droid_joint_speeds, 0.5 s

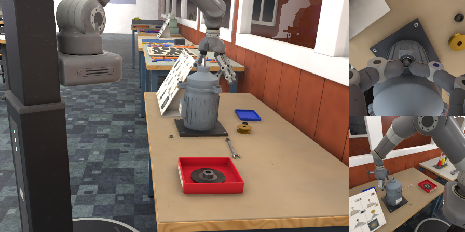R joints -30 44 -34 95 14 59 31, 641 52 208, 0 0 -100, 46 -89 0, 8, tips 0 -17 158, 30 101 174, 0 14 160, -30 105 172. Torso joints 762. Base. Camera -317 -1035 488, 55 77 -31, 82 -57 4

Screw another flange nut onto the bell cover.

[0.08, -0.03, 0.13, -0.01, -0.11, -0.04, -0.38, 1.00, 0.000, 0.007, -0.001, 0.000, 0.026, -0.016, 0.000, -0.012, -0.004, 0.000, 0.011, -0.008, 0.001, 0.000, 0.000, 0.000]
